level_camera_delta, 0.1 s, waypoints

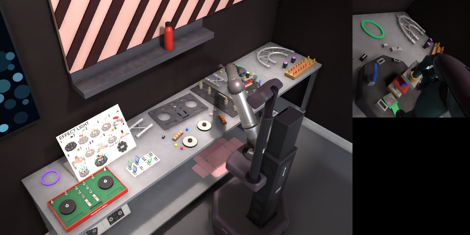R 445 1432 2026, 19 97 17, 55 -25 80, 42, tips 15 6 122, 15 83 117, 6 44 75, -10 40 66, -21 39 59. Base. Camera 1588, -1 67 75, 100 1 0

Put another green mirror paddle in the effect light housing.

R506502498492444493481t501515484i502487490m500500500r500500499l500500500 B500500500
